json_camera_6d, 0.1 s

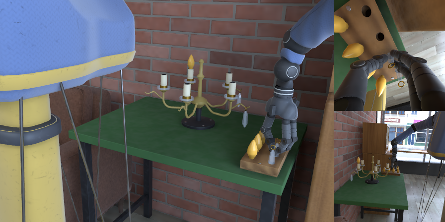R 366 121 1119, -2 95 31, 52 28 -81, 4, tips 0 -15 177, 15 11 178, -15 14 179. Base. Camera 520, 2 -95 -32
{"arm": {"position": [0.366, 0.121, 1.119], "rotation": [0.853, -0.143, 0.501, 0.521, 0.278, -0.807], "gripper": 0.004, "thumb": [0.000, -0.015, 0.177], "index": [0.015, 0.011, 0.178], "middle": [-0.015, 0.014, 0.179]}, "base": [0.000, 0.000, 0.000]}

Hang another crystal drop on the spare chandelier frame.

{"arm": {"position": [0.366, 0.122, 1.119], "rotation": [0.854, -0.143, 0.501, 0.520, 0.279, -0.807], "gripper": 0.000, "thumb": [0.000, -0.009, 0.176], "index": [0.015, 0.010, 0.177], "middle": [-0.015, 0.010, 0.178]}, "base": [0.000, 0.000, 0.000]}
